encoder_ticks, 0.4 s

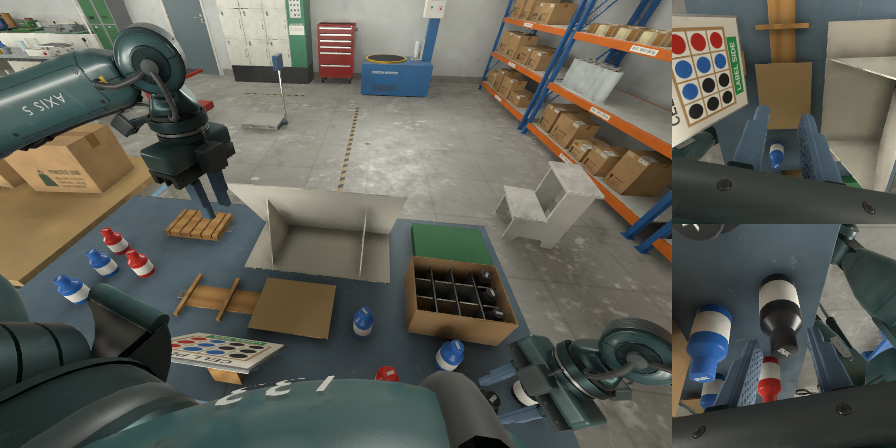R joints 74 62 -102 120 -85 59 -69, 308 -175 90, -21 39 -90, -87 -49 0, 42. L joints 116 82 -96 124 -76 104 -46, 330 348 324, 1 0 -100, 100 0 1, 27. Torso joints 454. Base. Head 23 43. Camera 106 32 587, 68 28 -68, 39 -92 0
2885,2759,886,3412,1081,2718,1266,42,3368,2983,955,3463,1182,3232,1520,27,454,0,0,2048,2308,2536

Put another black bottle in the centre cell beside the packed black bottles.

2885,2759,886,3411,1082,2718,1265,17,3368,2983,955,3463,1182,3232,1520,27,454,0,0,2048,2307,2536
